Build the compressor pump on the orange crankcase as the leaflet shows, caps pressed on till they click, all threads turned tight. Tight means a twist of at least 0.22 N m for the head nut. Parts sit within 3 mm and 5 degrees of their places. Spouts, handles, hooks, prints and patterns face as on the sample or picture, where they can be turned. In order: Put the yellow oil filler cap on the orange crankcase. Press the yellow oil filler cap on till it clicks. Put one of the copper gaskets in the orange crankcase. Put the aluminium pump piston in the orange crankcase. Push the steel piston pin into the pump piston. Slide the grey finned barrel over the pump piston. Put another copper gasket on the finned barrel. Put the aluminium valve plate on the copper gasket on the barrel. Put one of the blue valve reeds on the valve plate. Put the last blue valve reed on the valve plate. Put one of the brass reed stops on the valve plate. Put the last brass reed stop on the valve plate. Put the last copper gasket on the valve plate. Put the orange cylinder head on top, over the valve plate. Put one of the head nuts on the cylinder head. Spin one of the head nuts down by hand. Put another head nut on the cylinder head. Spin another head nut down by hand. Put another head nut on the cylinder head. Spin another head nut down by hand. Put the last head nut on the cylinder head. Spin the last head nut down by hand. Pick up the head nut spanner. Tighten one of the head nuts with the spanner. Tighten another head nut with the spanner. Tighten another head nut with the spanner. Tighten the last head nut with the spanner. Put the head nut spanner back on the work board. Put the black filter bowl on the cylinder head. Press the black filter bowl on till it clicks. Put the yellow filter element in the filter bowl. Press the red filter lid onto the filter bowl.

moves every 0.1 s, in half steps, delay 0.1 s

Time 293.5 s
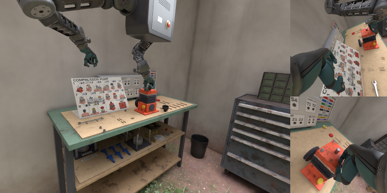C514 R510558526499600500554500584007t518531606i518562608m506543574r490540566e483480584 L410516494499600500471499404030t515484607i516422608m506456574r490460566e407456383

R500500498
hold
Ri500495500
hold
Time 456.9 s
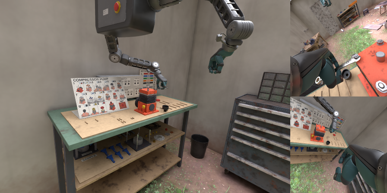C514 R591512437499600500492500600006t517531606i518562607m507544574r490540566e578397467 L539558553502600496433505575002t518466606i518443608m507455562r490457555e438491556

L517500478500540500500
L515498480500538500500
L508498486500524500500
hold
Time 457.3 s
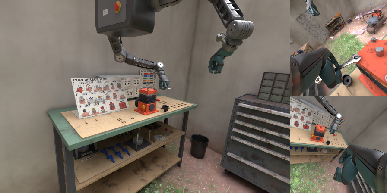C514 R591512437499600500492500600006t517531606i518562607m507544574r490540566e578397467 L542558549501600495455505589002t518466606i518443608m507455562r490457555e448490556

hold
L500500500
L500500498500502500500
L504500492500514500500
L506500484500526500500
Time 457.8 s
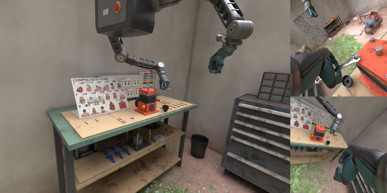C514 R591512437499600500492499600006t517531606i518562607m507544574r490540566e578397467 L542558548501600495458505591002t518466606i518443608m507455562r490457555e450490556

L509500478500532500500
L507500478500534500500
L507500476500536500500
L505500476500534500500
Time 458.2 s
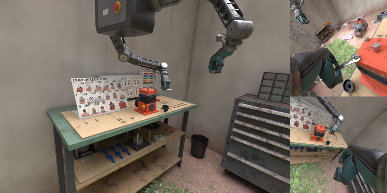C514 R591512437499600500492499600006t517531606i518562607m507544574r490540566e578397467 L543558543500600495483505598002t518466606i518443608m507455562r490457555e459489555

L503498478500534500500
L501498480500532502500
L500498486500522502500
hold
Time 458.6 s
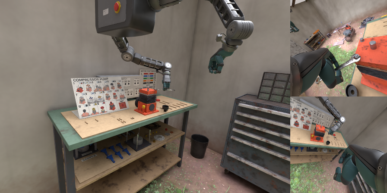C514 R591512437499600500492499600006t517531606i518562607m507544574r490540566e578397467 L543558540498600495503505600002t518466606i518443607m507455562r490457555e464487553

L500500498
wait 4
L500500498
hold
hold
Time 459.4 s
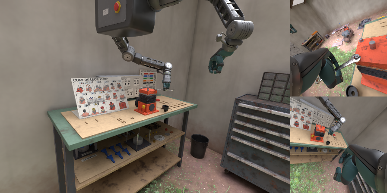C514 R591512437499600501492499600006t517531606i518562607m507544574r490540566e578397467 L543558539498600495504505600002t518466606i518443607m507455562r490457555e466487553

hold
L500500490500514500500
L498500482500526500500
L499500476500534500500
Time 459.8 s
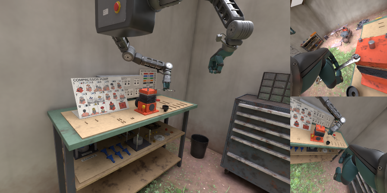C514 R591512437499600501492499600006t517531606i518562607m507544574r490540566e578397467 L543558538498600495510505599002t518466606i518443607m507455562r490457555e466487553

L497498476500534500500
L495498476500534500500
L493500476500534500500
L491500478502536500500
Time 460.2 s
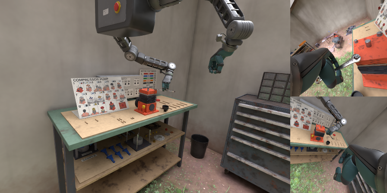C514 R591512437499600500492499600006t517531606i518562607m507544574r490540566e578397467 L542558533497600495533506594002t518466607i518443607m507455562r490457555e472486550

L491500478500532500500
L494500486500520500500t501493496
L498500494500508500500
hold
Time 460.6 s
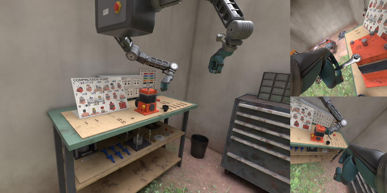C514 R591512437499600500492499600006t517531606i518562607m507544574r490540566e578397467 L541558530496600496550505586002t518466606i518443607m507455562r490457555e475485548

hold
L494500490500512500500
L490500484500526500500e510494500
L487500480500532500500
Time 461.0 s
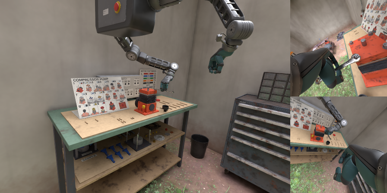C514 R591512437499600500492499600006t517531606i518562607m507544574r490540566e578397467 L540558529496600496557505582002t518466606i518443607m507455562r490457555e476485548

L484500482500532500500
L483500480500534500500
L482500482500534502500
L482500484500532502500e508492500
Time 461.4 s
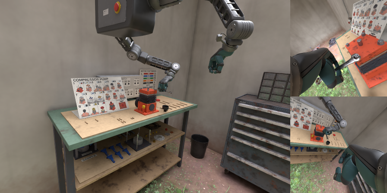C514 R591512437499600501492499600006t517531606i518562607m507544574r490540566e578397467 L538558526496600497573505568002t518466606i518443607m507455562r490457555e477484548

L480502483500530500500e508486508
L486500490500520500500e504488508
L492502494e502496504
hold
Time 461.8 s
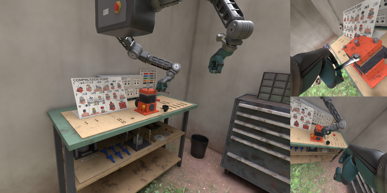C514 R591512437499600501492499600006t517531606i518562607m507544574r490540566e578397467 L535558524495600498584505555002t519466606i519443607m507455562r490457555e479482548

hold
L488500492500512500500
L482500488500526500500
L476500487500534500500e502492506
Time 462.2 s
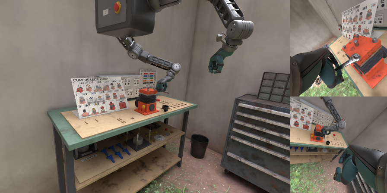C514 R591512437499600501492499600006t517531606i518562607m507544574r490540566e578397467 L534558523495600498587505550002t519466606i519443607m507455562r490457555e479482549

L478500489500532500500e506484512
L482502494500520500500e504486512
hold
hold
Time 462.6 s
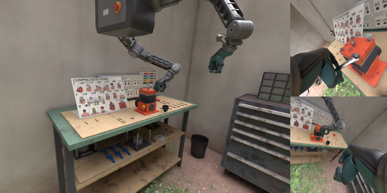C514 R591512437499600501492499600006t517531606i518562607m507544574r490540566e578397467 L532558522495600499594505533002t519466606i519443607m507455562r490457555e480480550

hold
L500500500500490500500
L508500500502480500500
L512500496502482500500
L514500490500490500500
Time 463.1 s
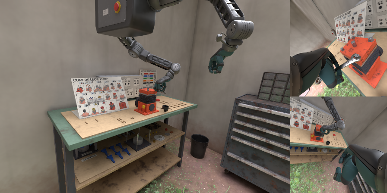C514 R591512437499600501492499600006t517531606i518562607m507544574r490540566e578397467 L532558522495600500591505541002t518466606i518443607m507455562r490457555e480480550

L516498482
L516496482500498500500
L512496484
hold
